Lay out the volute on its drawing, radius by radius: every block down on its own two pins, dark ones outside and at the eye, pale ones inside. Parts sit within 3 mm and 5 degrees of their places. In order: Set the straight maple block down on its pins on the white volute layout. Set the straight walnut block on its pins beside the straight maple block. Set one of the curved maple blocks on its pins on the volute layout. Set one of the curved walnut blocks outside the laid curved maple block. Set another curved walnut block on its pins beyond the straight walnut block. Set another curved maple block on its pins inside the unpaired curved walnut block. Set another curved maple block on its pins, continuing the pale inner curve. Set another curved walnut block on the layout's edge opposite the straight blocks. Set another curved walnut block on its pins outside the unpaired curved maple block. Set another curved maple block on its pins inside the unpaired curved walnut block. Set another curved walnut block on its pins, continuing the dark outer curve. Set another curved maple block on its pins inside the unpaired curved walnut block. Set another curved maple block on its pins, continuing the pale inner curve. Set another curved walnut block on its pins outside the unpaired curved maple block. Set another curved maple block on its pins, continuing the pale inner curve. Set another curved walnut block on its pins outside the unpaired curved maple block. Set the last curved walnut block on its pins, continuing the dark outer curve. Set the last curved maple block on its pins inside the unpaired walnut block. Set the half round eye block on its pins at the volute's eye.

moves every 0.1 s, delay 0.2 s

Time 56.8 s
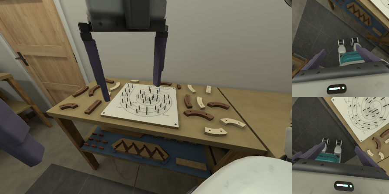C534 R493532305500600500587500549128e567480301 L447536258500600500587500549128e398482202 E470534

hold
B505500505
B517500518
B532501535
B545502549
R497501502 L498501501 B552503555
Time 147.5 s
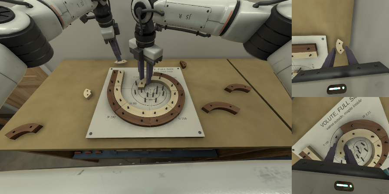C553 R500582338499600500570501429034e568519304 L463580385508598515485486598041e438520302 E498553

R508483497500502500500
R517493494500505500500
R530499488500509500500
R542500483500513500500e543496490
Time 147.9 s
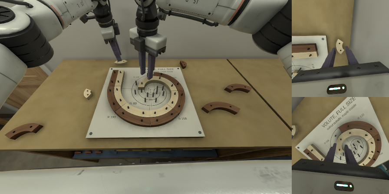C553 R503574337499600500569501427036e569515303 L463580385508598515485486598041e438520302 E498553

R551500480499516500500e551496484
R555500478499517500500
R558500476499517499500
R558500476499518499500
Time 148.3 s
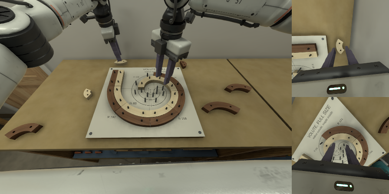C553 R522574329499600501552501415044e587513298 L463580385508598515485486598041e438520302 E498553

R558500477499518499500
R558501477499518499500
R558500477499518500500
R557500477499518500500e538509454
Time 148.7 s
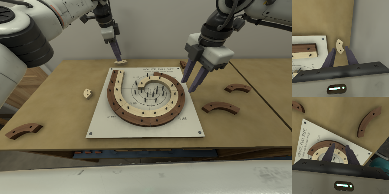C553 R547574318499600501527501404044e611515284 L463580385508598515485486598041e438520302 E498553

R553503478499516499500
R547506481499514499500
R535511487499511499500
R522515492499507499500
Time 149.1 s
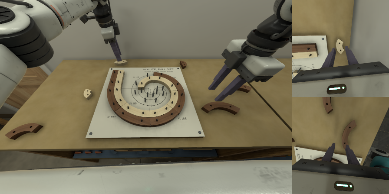C553 R571575308499600501502501400044e628520264 L463580385508598515485486598041e438520302 E498553

R510513496
R504508499
hold
hold
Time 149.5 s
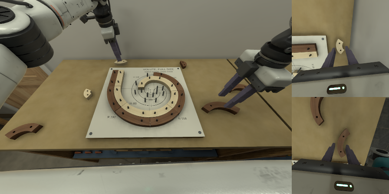C553 R579580305500600500493500400044e633525254 L463580385508598515485486598041e438520302 E498553

hold
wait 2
R499504500500501500500
R499508500
R499512500
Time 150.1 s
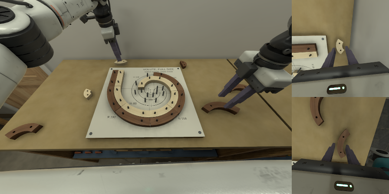C553 R580581305500600500493500400044e633526254 L463580385508598515485486598041e438520302 E498553

R499514500
R500512500
R500509500501500500473
R500505500
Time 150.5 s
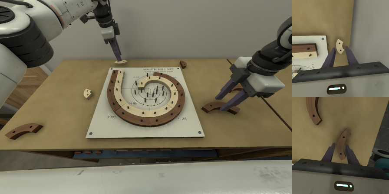C553 R579586305500600500492500400044e633527254 L463580385508598515485486598041e438520302 E498553

R500502500500500500500
hold
hold
hold
